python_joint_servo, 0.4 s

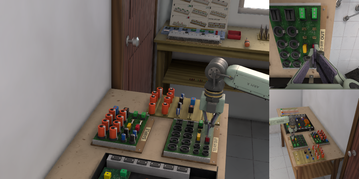R joints -46 100 80 94 79 99 80, 752 -22 65, 0 -1 -100, -76 64 -1, 0. Torso joints 566. Base. Camera 1544 939 809, -40 -81 -43, -90 44 3
arm.servo_j([-0.798, 1.753, 1.396, 1.640, 1.373, 1.722, 1.398])
arm.gripper.move(0.000)
torso.move(0.566)
base.move(0.000, 0.000, 0.000)

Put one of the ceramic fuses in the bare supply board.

arm.servo_j([-0.774, 1.778, 1.387, 1.656, 1.342, 1.750, 1.350])
arm.gripper.move(0.014)
